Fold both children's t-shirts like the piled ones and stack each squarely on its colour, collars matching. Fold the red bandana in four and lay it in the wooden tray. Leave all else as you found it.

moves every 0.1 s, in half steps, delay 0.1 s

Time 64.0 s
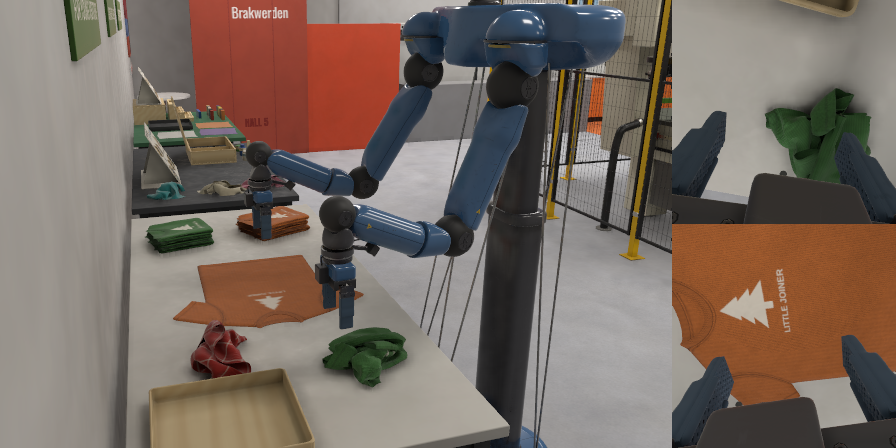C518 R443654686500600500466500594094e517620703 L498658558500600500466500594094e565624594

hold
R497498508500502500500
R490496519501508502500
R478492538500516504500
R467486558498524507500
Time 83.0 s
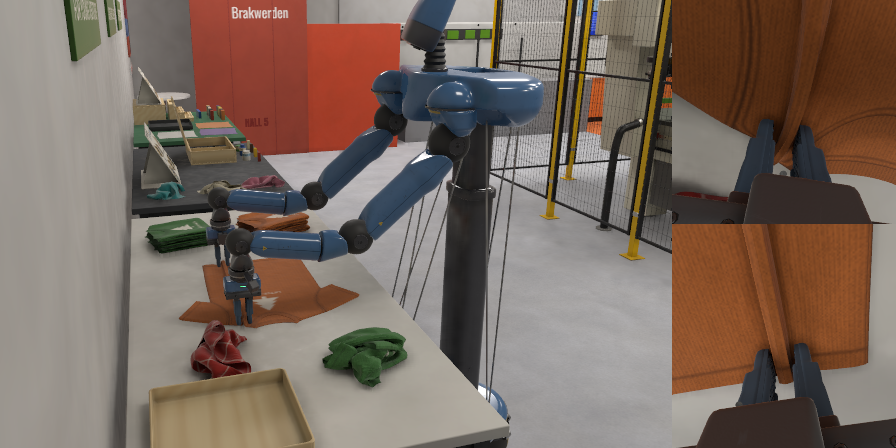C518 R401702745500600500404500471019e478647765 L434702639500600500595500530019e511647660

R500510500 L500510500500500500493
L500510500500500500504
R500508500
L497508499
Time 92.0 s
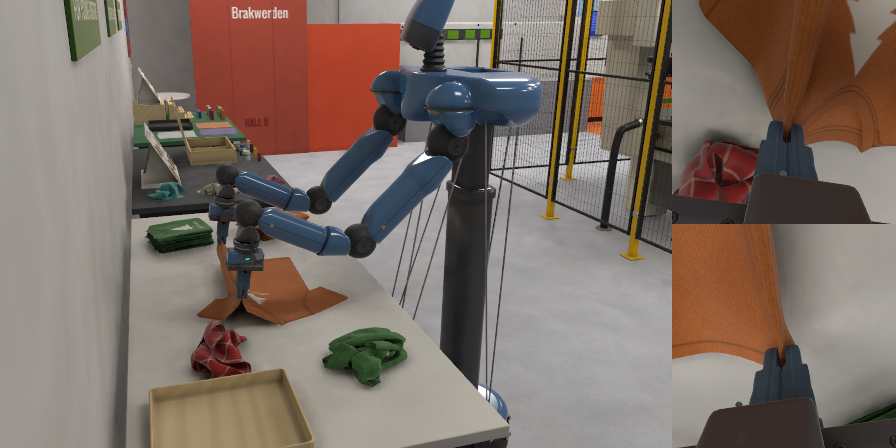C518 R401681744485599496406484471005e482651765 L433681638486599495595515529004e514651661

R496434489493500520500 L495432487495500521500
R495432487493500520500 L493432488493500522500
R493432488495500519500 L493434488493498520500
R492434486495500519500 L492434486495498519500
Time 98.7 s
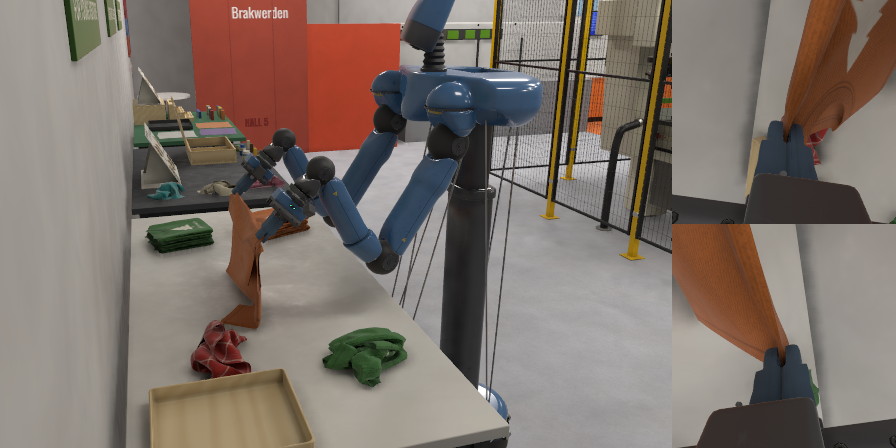C518 R417638734432571480432429480005e497662762 L449638628433571479568570521004e529662658

R544544513 L544544513501500497500
R544544513 L543544511
R544544513501500497500 L544544513501500497500
R544544513500500496500 L544544513
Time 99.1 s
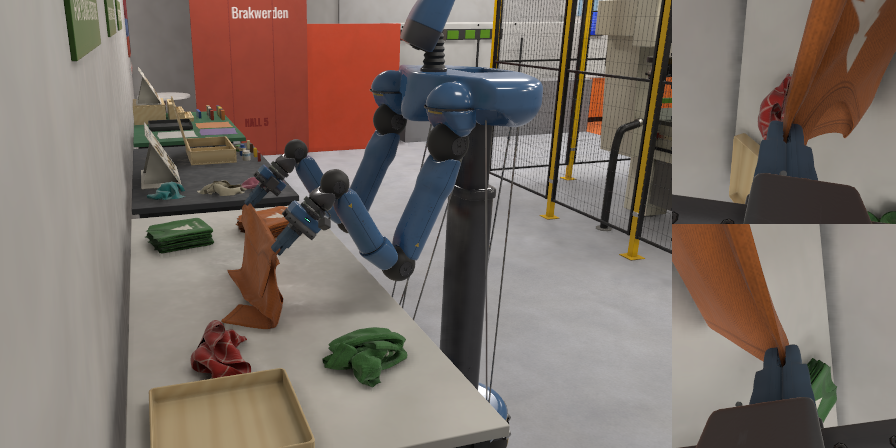C518 R427648736433572480431430479005e510669767 L459648631434572480569569521004e541668663

R544544513500500496500 L544544513500500496500
R544544513500500496500 L544544515500500496500
R544544515502500495500 L544544515500500496500
R544544513 L544542513500500496500
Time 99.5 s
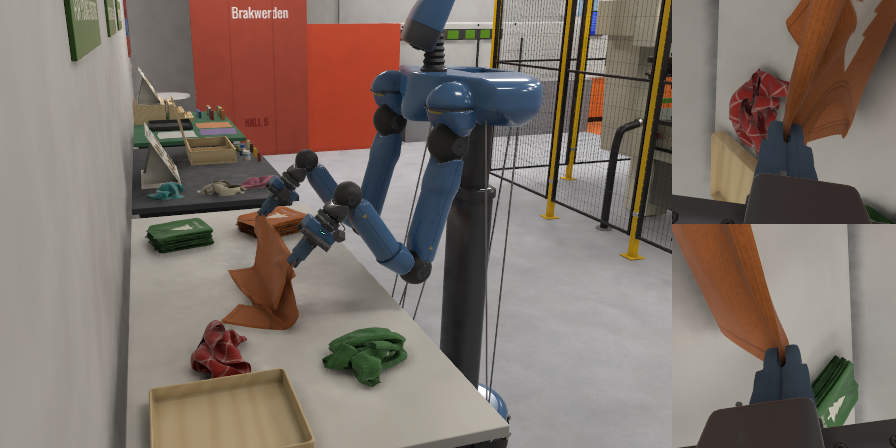C518 R437658739436574481429433479005e522673772 L469658634436574480571567522004e554673668

R546544512501500497500 L544544513502500495500
R546542512500500496500 L544544513
R544542513500500496500 L546544512501500497500
R544544513500500496500 L546542512500500496500
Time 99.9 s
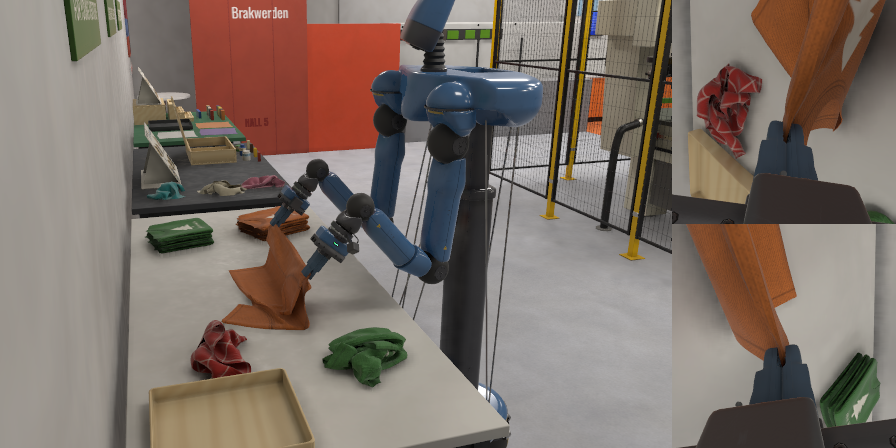C518 R446668742438576481427435478005e536676778 L478668637438576481573565522004e567676674

R544544515502500495500 L544542515500500496500
R544544515 L544544515500500496500
R546544512501500497500 L544544513503500497500
R546544512500500496500 L546542512503500497500
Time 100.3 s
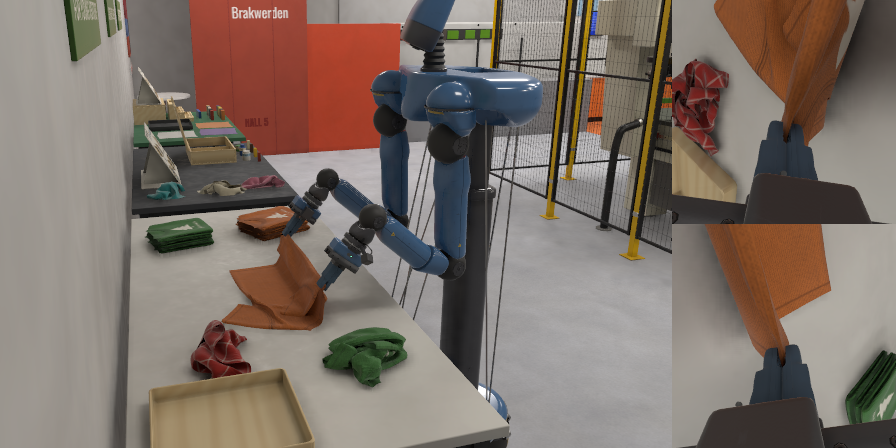C518 R456678745440578482425437478005e550676784 L488677640440578482575562523004e581676681

R546542512502500493500 L546542512500500496500
R544542515502500493500 L544544515502500493500
R544544515502500495500 L546544514502500493500
R546544512502500495500 L546542514502500493500
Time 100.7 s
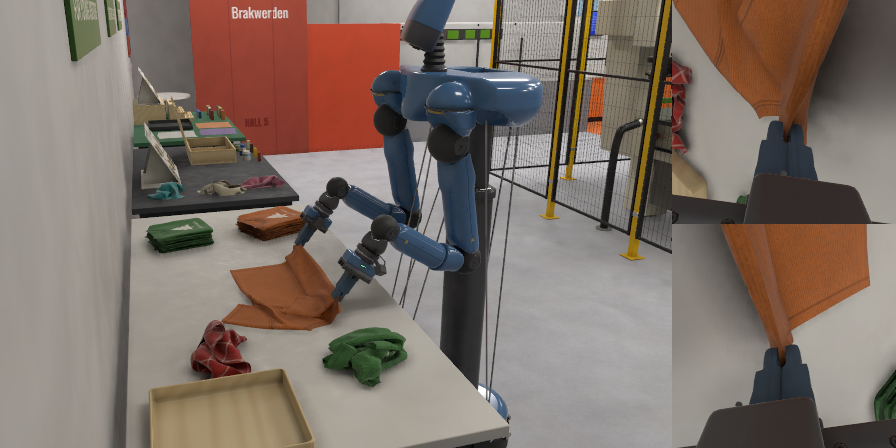C518 R466687748443581483423441477005e562674791 L498687643443581483577559524004e593674688

R546542512502498493500 L544542513502498493500
R541538512502500493500 L541538512502500493500
R530528510502500495500 L531528509
R519518505 L519518505501500497500
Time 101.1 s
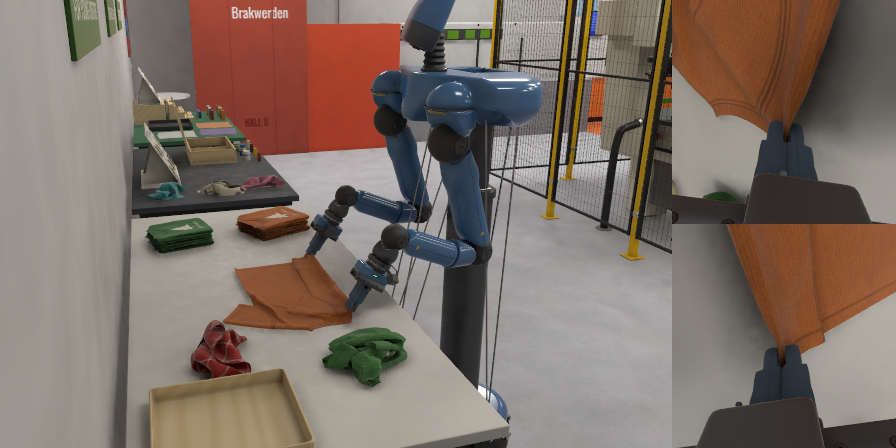C518 R475696751447583484420445476005e572670797 L507696646447583484580555524004e603670695

R510508503 L510508503
L503502501
hold
hold
R500500500
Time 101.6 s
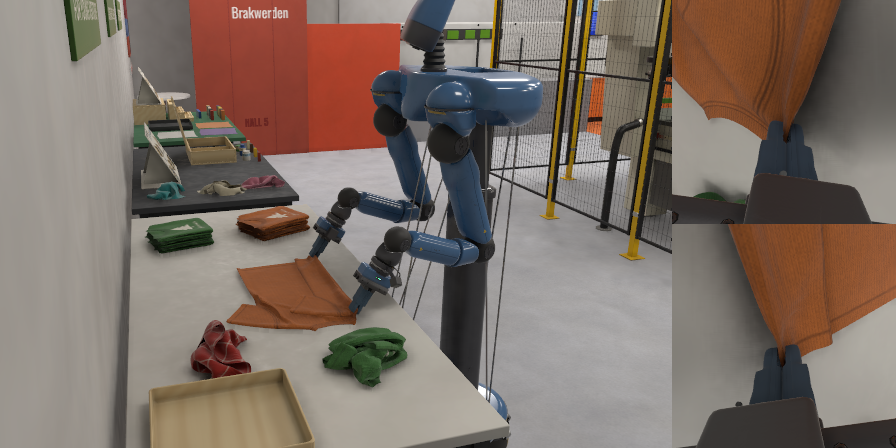C518 R477698752448584484420445476005e575668799 L509697647448584484580554525004e605669697

hold
R505502502500500496500 L504500500501500497500
R512504504501500491500 L514504503503500492500
R517504504503500490500 L519506504504500488500
R520504507504500488500 L519506505504500488500
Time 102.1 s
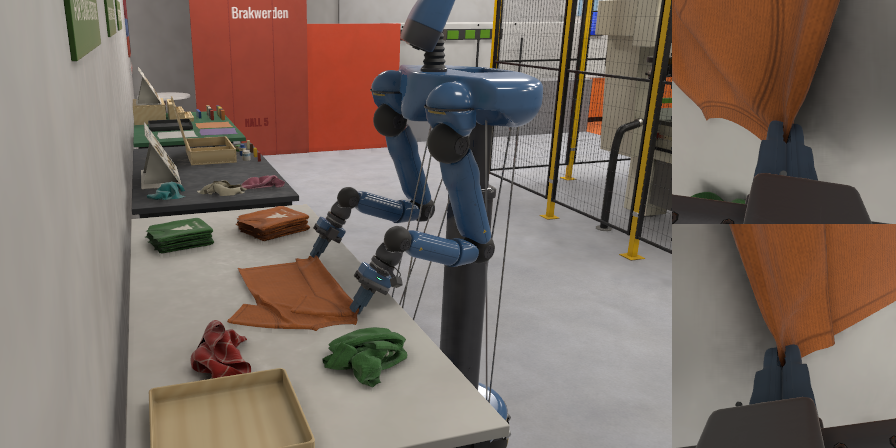C518 R478698752450585484418448475005e575668799 L510698647450585485582552525004e605669697

R520506507504500488500 L519506505504500488500
R520506507504500488500 L521506505504500488500
R517504504503500490500 L516504502503500490500
R507502502502500495500 L507502502
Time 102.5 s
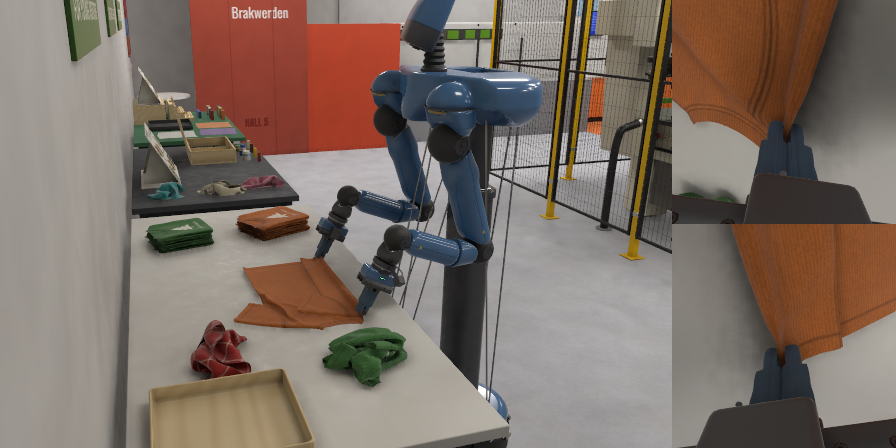C518 R483699754458590487414456474005e574669798 L514699648458590488586544526004e604669696

hold
R500500500
hold
R500500500500500500519 L502500499500500500520
hold
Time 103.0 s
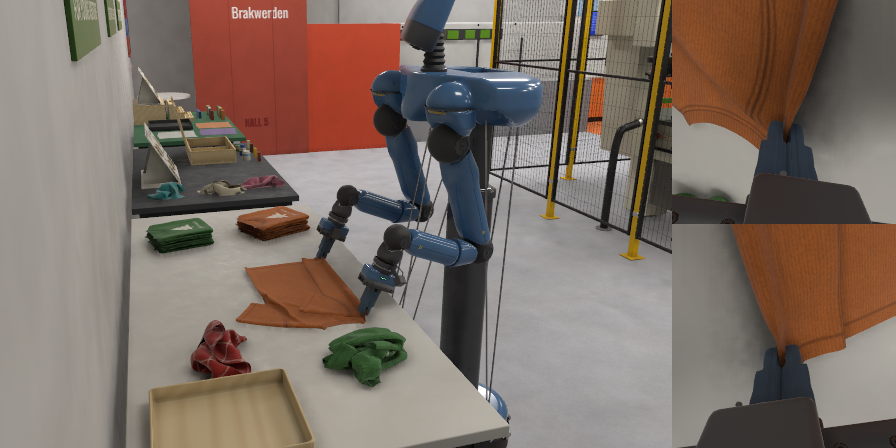C518 R483700754460591488413458474005e574669798 L515699648460591488587542527004e604669696

L500500500
hold
hold
hold
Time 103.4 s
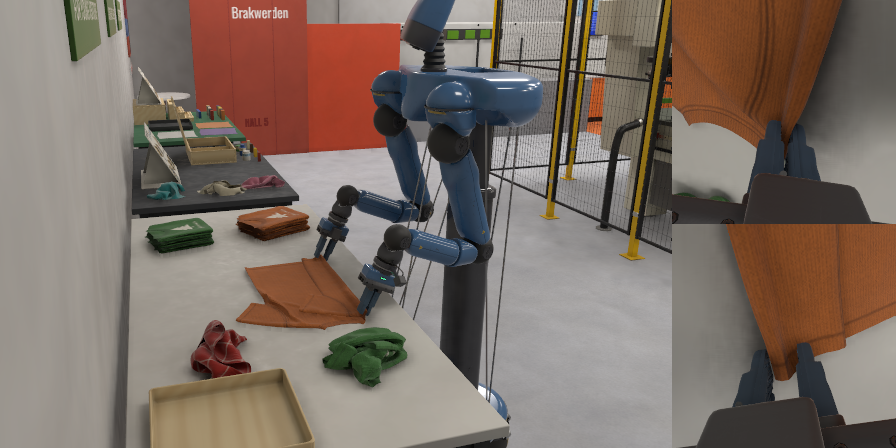C518 R483700754460591488413458474024e574669798 L515700648459591488587542527014e604669696

hold
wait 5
R500494500 L500494500
R500482500e502482499 L500482500e500482500
R500466500e503462501 L500466500e502464499
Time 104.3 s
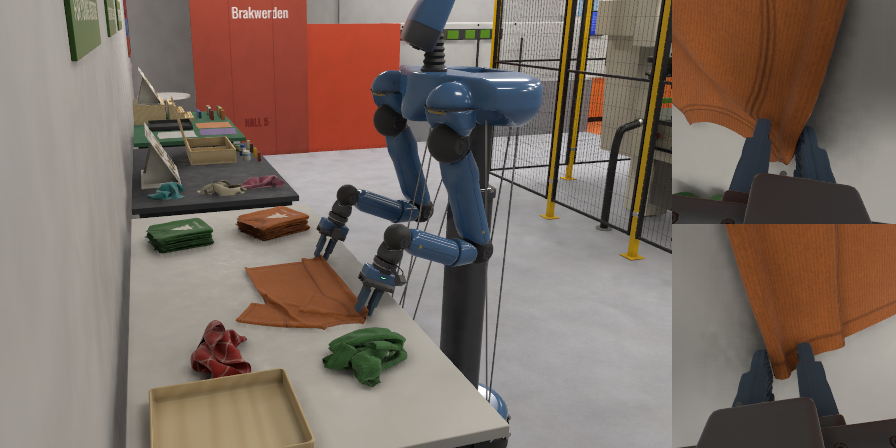C518 R483699754460591488413458474024e574669798 L515699648460591488587542527024e604669696

R502454499e502454499 L500454500e500456500
R503448501e499458498 L500448500e497458499
R500448500e499460498 L500448500e497460499
R498456501e499460498 L500456500e500460500
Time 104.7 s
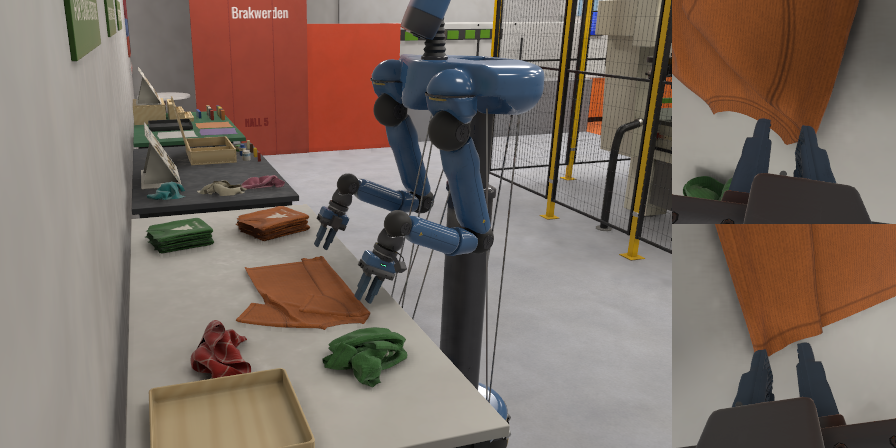C518 R484688754460591488413458474024e574660798 L515688648460591488587542527024e603661696

R500466500e503458501 L500466500e503458501
R500480500e505462502 L500480500e505464502
hold
hold
